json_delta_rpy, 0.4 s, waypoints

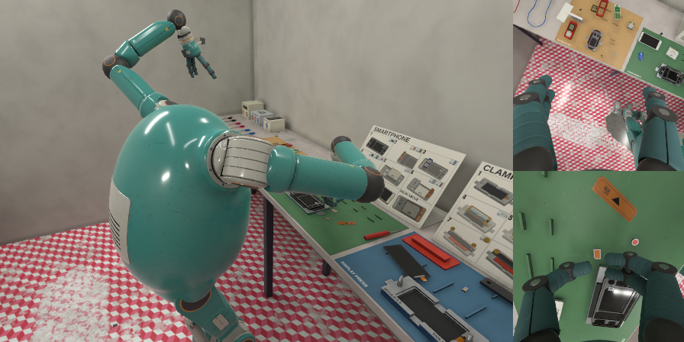R 514 -118 36, -1 -1 -100, -100 -4 1, 16, tips 0 -17 130, 12 16 131, -12 16 131. L 311 500 477, 42 5 -91, 14 -99 1, 126, tips 0 75 145, 12 -74 147, -12 -74 147. Base. Camera -296 -726 626, 53 74 -42, 81 -59 -2

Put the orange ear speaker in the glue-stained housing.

{"right": {"position": {"x": 1.2, "y": 0.2, "z": -36.2}, "rotation": {"roll": -0.5, "pitch": -0.3, "yaw": -1.0}, "thumb": {"thumb_x": 0.0, "thumb_y": 0.0, "thumb_z": 0.4}, "index": {"index_x": 0.0, "index_y": 0.1, "index_z": 0.3}, "middle": {"middle_x": 0.0, "middle_y": 0.3, "middle_z": 0.1}}, "left": {"position": {"x": 0.1, "y": -0.1, "z": -0.1}}, "base": {"forward": -0.1, "left": -0.1, "turn_left": 0.0}}
